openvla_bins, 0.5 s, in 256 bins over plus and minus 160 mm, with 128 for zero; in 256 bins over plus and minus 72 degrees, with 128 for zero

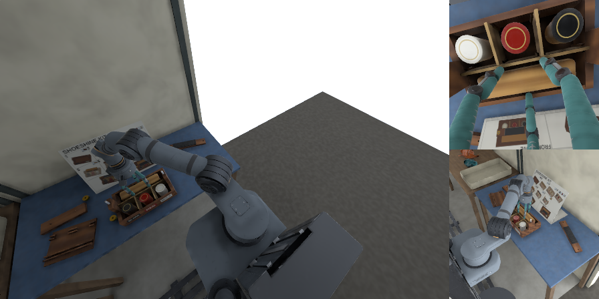R -479 209 844, 9 70 71, -40 67 -62, 84. Base. Camera 878, 0 -61 -79

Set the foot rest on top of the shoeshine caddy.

133 92 103 128 128 129 199 128 128 128
